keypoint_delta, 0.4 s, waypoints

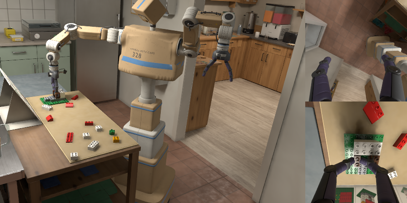R -603 756 1866, 2 100 -3, 56 -3 -83, 8, tips 0 -10 144, 0 15 145. L 392 449 1500, 0 100 0, -93 0 36, 126, tips 0 75 146, 0 -74 147. Base. Camera 831, 3 38 92, 100 -9 0

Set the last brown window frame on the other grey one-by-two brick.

R500507500504499495495500509t500527484i500459473 L500500500500500500500500500 B500500500
